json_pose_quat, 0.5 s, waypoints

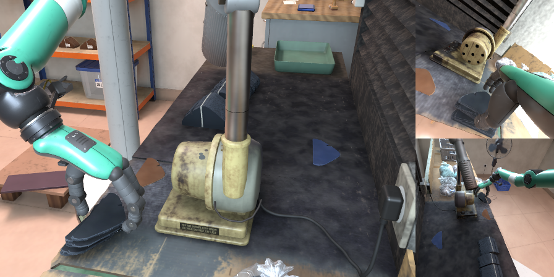R 702 -326 802, 1 2 -100, 77 64 2, 77, tips 21 9 153, 30 106 155, 6 107 155. Camera 1247 -460 1236, -74 47 -48, 53 85 0
{"arm": {"position": [0.702, -0.326, 0.802], "rotation": [0.003, 0.425, 0.905, 0.011], "gripper": 0.077, "thumb": [0.021, 0.009, 0.153], "index": [0.030, 0.106, 0.155], "middle": [0.006, 0.107, 0.155]}}

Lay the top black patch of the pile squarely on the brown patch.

{"arm": {"rotation": [0.003, 0.425, 0.905, 0.010], "gripper": 0.054, "thumb": [0.021, 0.019, 0.153], "index": [0.030, 0.094, 0.155], "middle": [0.006, 0.095, 0.155]}}
